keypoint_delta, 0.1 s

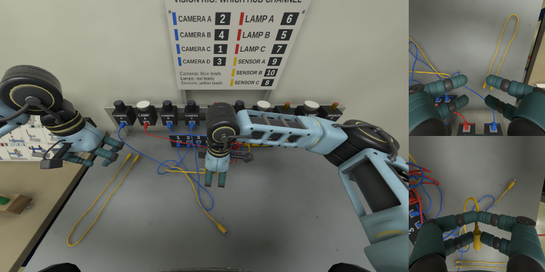R 37 410 215, 0 100 0, -14 0 -99, 0, tips 19 -5 109, 19 6 108, -19 11 107, -19 -11 107. L -290 338 217, 0 100 0, -100 0 0, 25, tips 19 21 109, 19 -21 109, -19 -20 109, -19 20 109. Base. Head 0 47. Camera 573, 0 73 68, 100 0 0

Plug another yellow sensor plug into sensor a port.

R505485523508501497492501503t500512489i500483483m500485487r500516487 L500500500496500501505499501t500500500i500500500m500500500r500500500 B500500500
